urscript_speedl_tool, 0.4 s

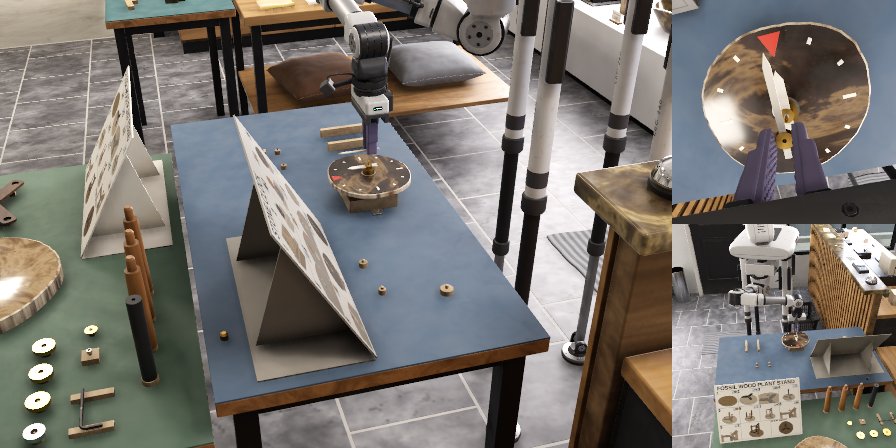R 49 707 1434, 0 100 1, -25 -1 97, 15. Base. Camera 834, -2 53 85, 100 3 0

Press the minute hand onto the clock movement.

speedl(in_tool([-0.006, -0.013, 0.004, 0.00, 0.00, 0.00]), a=5)
rq_move(255)
set_base([0.000, 0.000, 0.000])
